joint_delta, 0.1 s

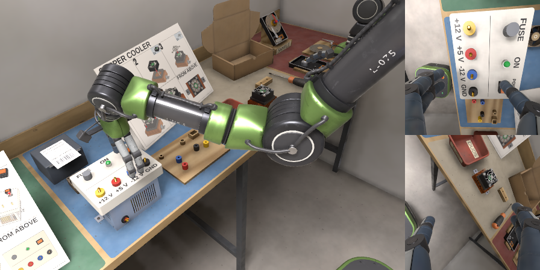R joints -14 -3 116 20 -112 31, 491 -79 172, 57 14 -81, 80 -30 51, 126, tips 0 -75 146, 12 74 147, -12 74 147. L joints 41 25 80 24 -76 142, 546 574 168, -4 -1 -100, 100 4 -4, 94, tips 0 56 146, 12 -55 146, -12 -55 146. Torso joints 781. Base. Camera -64 722 703, 66 -41 -63, -57 -82 -7

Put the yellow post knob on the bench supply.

Ri500500500m500500500 L432457561469504560479t500488500i500512500m500512500 B500500500
